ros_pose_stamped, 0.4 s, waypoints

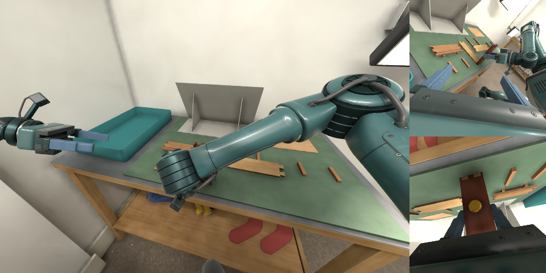R 435 24 105, 76 -15 -63, 19 98 0, 57. L 413 317 195, 27 -90 -35, -86 -39 33, 110. Base. Camera 117 4 408, 85 4 -53, 5 -100 0
right_pose: {position: {x: 0.4351, y: 0.0245, z: 0.1055}, orientation: {x: 0.089, y: 0.898, z: -0.041, w: 0.428}}
right_gripper: {position: 0.0567}
left_pose: {position: {x: 0.4132, y: 0.3169, z: 0.1953}, orientation: {x: 0.737, y: -0.363, z: 0.390, w: 0.415}}
left_gripper: {position: 0.1100}
base: {forward: 0.0000, left: 0.0000, turn_left: 0.000}

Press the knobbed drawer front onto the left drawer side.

right_pose: {position: {x: 0.4347, y: 0.0240, z: 0.0948}, orientation: {x: 0.087, y: 0.907, z: -0.038, w: 0.411}}
right_gripper: {position: 0.0450}
left_pose: {position: {x: 0.4147, y: 0.3171, z: 0.1948}, orientation: {x: 0.738, y: -0.363, z: 0.389, w: 0.416}}
base: {forward: -0.0001, left: 0.0000, turn_left: 0.000}
